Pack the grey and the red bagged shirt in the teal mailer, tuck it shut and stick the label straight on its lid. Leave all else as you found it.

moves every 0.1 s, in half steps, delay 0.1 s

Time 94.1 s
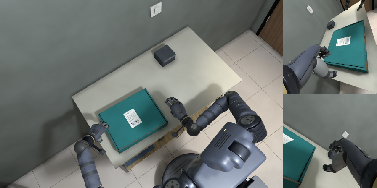C565 R519835379467577555460436566063t515508624i521586625m504586625r487587622l473589609e609822384 L422829337506599513460514409064t515493624i521414625m504414625r488413622l473415610e439787239

Ll500498499
hold
Ll499495499
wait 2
Ll499497499
hold
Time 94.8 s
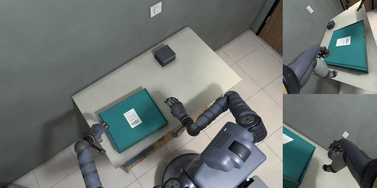C565 R519835379467577555460436566063t515508624i521586625m504586625r487587622l473589609e609822384 L422829337506599513460514410064t515493624i521414625m504414625r488413622l472412610e439787239

hold
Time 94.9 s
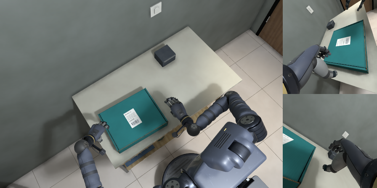C565 R519834379467577555460436566063t515508624i521586625m504586625r487587622l473589609e609822384 L422829337506599513460514410064t515493624i521414625m504414625r488413622l472412610e439787239

Ll500499499
hold
hold
hold
Ll500498499
hold
hold
Ll499498499
hold
hold
Ll499496499
done
